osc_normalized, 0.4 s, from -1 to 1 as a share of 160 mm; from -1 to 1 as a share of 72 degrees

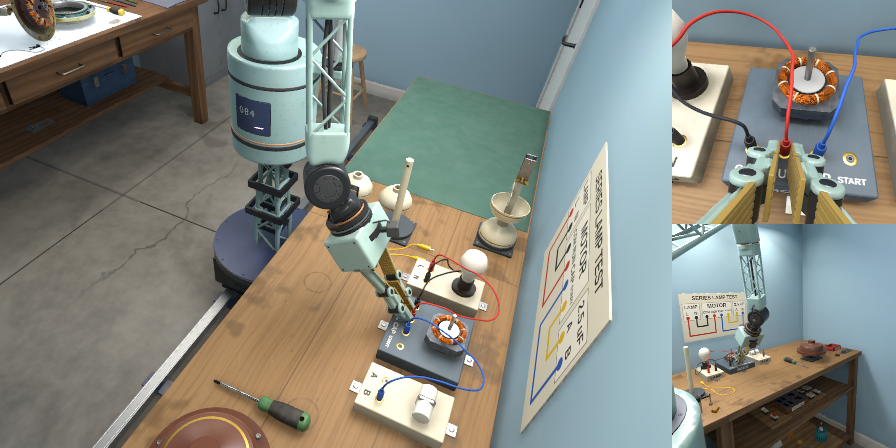R 602 658 62, -5 59 -80, 100 -1 -7, 11. Base. Camera 1270 712 840, -71 -25 -66, -40 91 10

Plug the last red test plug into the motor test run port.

[0.001, -0.011, 0.031, -0.001, 0.003, 0.003, 0.71, 0.000, 0.000, 0.000]
